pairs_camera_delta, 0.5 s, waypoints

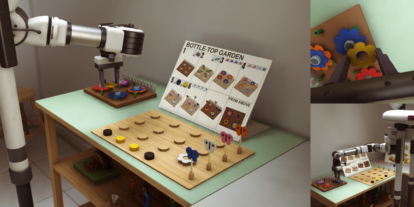R -195 -88 1635, 1 93 36, -87 19 -45, 55. Base. Camera 601, 0 -93 -37

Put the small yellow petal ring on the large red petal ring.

position x=-46 y=-25 z=+91 rotation rx=+0.5 ry=-9.5 rz=-3.6 grip=-9 | base forward=+0 left=+0 turn_left=+0.0
